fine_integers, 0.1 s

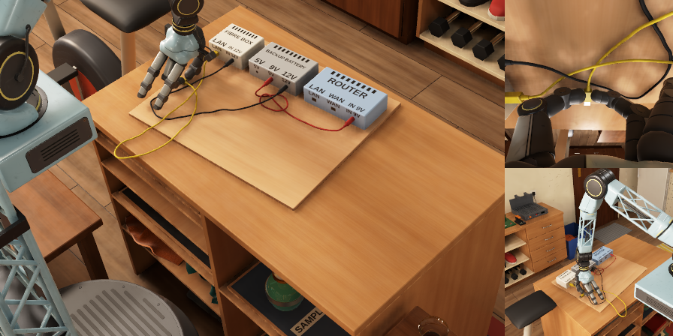R 589 188 24, -8 13 -99, -99 -9 6, 7, tips 0 -17 159, 30 125 157, 0 13 161, -30 124 157. Camera -302 -1199 1380, 42 54 -72, 73 -68 -8
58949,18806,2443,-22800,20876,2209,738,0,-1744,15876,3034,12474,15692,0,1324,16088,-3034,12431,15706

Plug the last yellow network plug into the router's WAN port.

58956,18799,2434,-22804,20873,2208,0,0,-595,15074,3034,11795,16267,0,-632,14784,-3034,11729,16306
